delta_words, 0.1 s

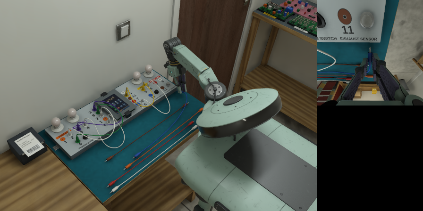R 171 1198 1339, 24 94 -25, 71 1 71, 12. Base. Camera 2112, 3 70 71, 100 -5 0

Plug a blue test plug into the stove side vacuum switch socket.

R left 3 down 5 away 3 tipaway 0 close 2 B500500500
